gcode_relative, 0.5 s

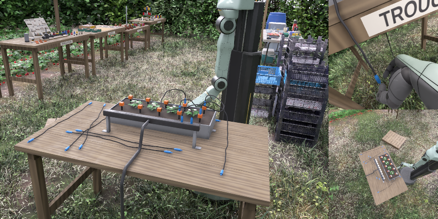R 363 104 539, -26 76 -60, 96 25 -10, 10, tips 22 36 129, 24 77 130, 8 52 89, -13 49 80. Base. Camera 1523 1452 1507, -51 -77 -38, -84 54 3

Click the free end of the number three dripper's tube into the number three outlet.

G91 G1 X-2.3 Y9.2 Z6.3 A0.5 B-0.5 C0.3 S9.7
